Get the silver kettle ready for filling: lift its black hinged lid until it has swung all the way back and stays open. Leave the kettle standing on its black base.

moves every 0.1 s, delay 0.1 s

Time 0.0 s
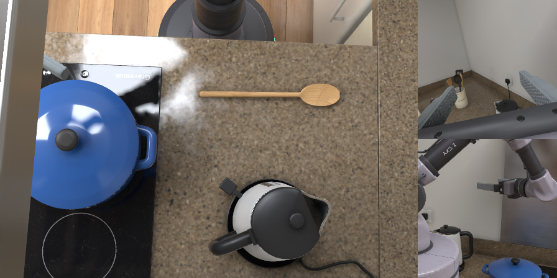C582 R469637300585507448448496414110e457573362

hold
R504501500501501501500
R511503499502502501500
R523507498503504502500
R536512495505506504500
R543516493507508505500
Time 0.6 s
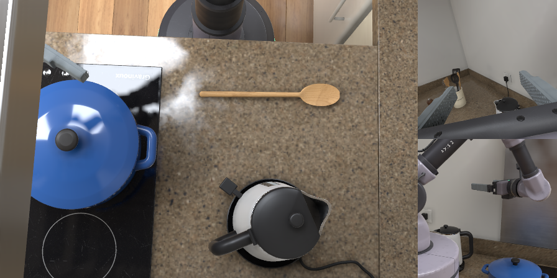C582 R476639299582511444444497417110e460570363

R545519492508509506500
R545521490508509506500
R543523487508509506500
R541526485508508507500
R539528483508509507500
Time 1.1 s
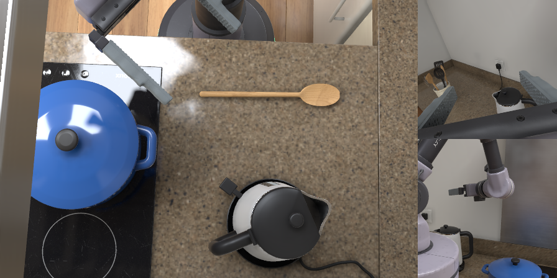C582 R501651292571526434432502427110e475561361

R537530480508509506500
R534532479508509506500
R531534477508509506500
R528535475507510506500
R525536473507510507500
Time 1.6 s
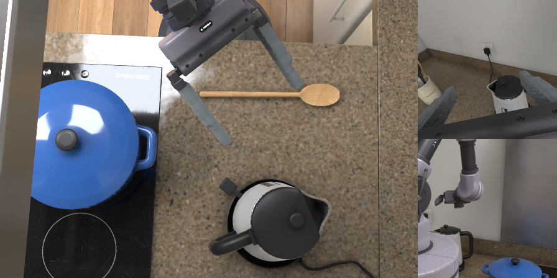C582 R520668280556543429421504439110e489561350

R522536471508509507500
R519537470508510506500
R516538469507510506500
R513535470507509506500
R510531473506508506500
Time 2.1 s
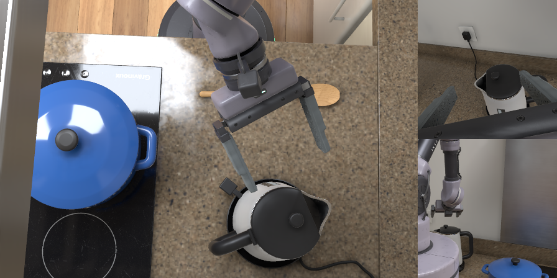C582 R531689264539558428411502454110e504571333

R506524479504507504500
R504515486503505503500
R502508493
hold
hold
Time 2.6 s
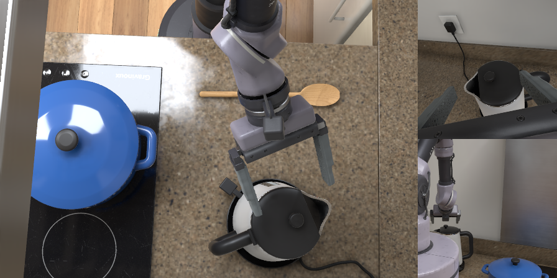C582 R533698255530564429408500462110e512578326

R500500498500500500460
R501504495500500500460
R502508491500500500460
R504511485500500500460
R505514482500500500466
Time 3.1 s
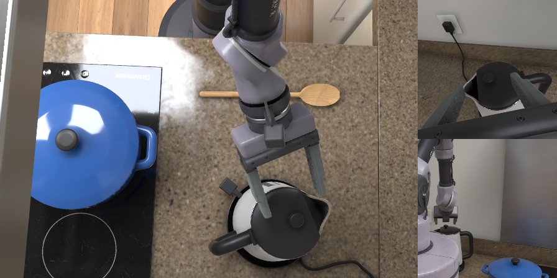C582 R534701252530564429408500462071e513580325

R506515483
R506513485
R504508490
R502505494
hold
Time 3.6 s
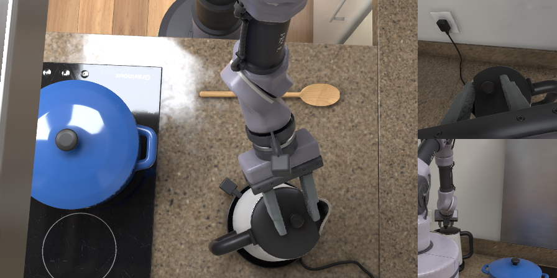C582 R537707245530564429408500461047e515588319

hold
R500500500500500500460
R500500500500500500460
R500500500500500500460
hold
R500500500500500500460
R500500500500500500477
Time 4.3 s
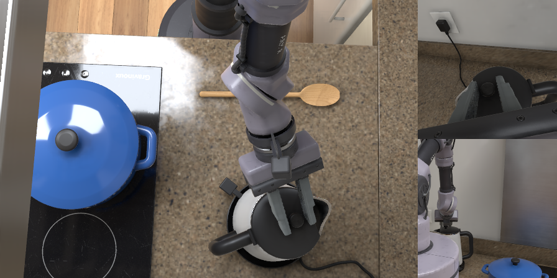C582 R537708244530564429408500461023e515589319

hold
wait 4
R499499500501500498500
R498496499502500495500
R497493498504500490500
R496490498505501486500
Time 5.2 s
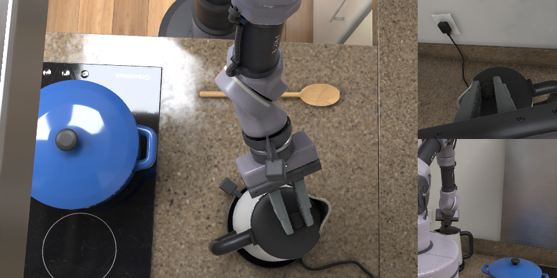C582 R537707244534564431408507461023e513588319

R494489497506501484500
R493489497506500484500
R492489496506500483500
R491489496506500483500
R490490496506501483500
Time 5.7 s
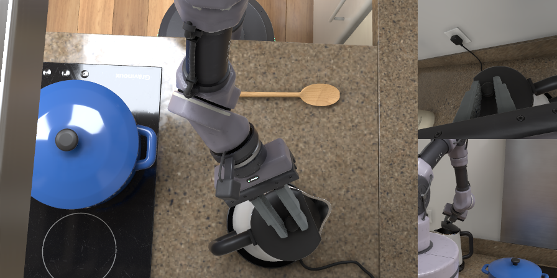C582 R534701243554558439416540465023e502589319

R490491496506501483500
R490492495507500483500
R489493495507500484500
R488494495506501484500
R489495495506501483500
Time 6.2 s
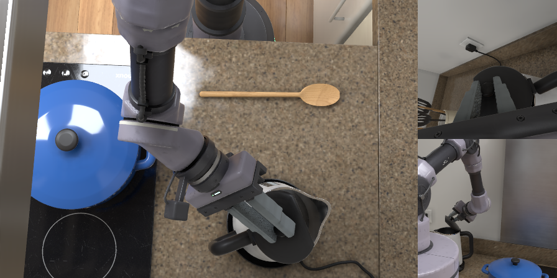C582 R528696241571545446434570472023e491596317

R488496495507500483500
R487497494507500483500
R488498494506501483500
R488499494506501484500
R488500494507500484500
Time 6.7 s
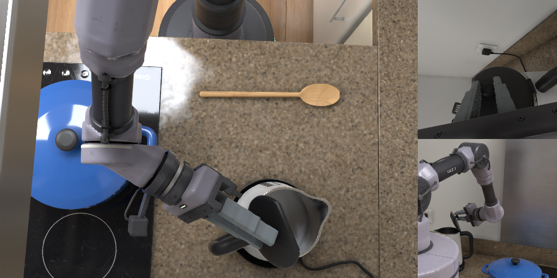C582 R522694239583525450462591482023e482609315

R488501494506500485500
R490501495505501487500
R492502496504501490500
R495502497503501494500
R497502498502501497500
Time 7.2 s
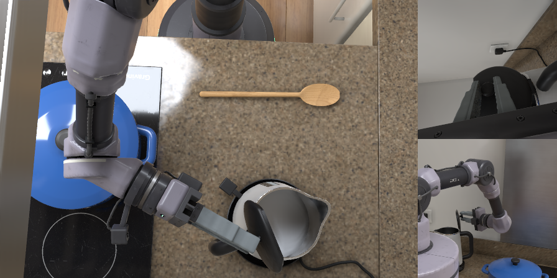C582 R517694237587508452486599492023e476624314

hold
R499501499
R499501499500500501500
hold
hold
R500501499500500501527
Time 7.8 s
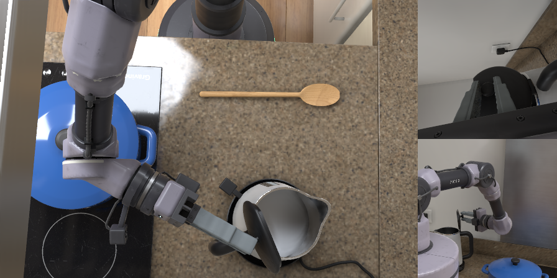C582 R517694236588506452489599493023e476626314

hold
hold
hold
hold
hold
R499500501
